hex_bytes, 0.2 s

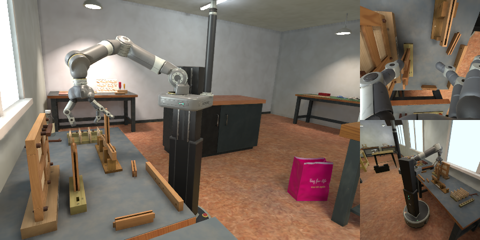R -455 254 1002, 6 100 2, 88 -6 46, 77, tips 0 -51 176, 30 123 159, 0 49 178, -30 125 157. Base. Camera 567, 1 22 97, 100 -5 0

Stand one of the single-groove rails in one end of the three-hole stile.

65A6F088480080F7F47CF800800800800800800800800800800800800800800800
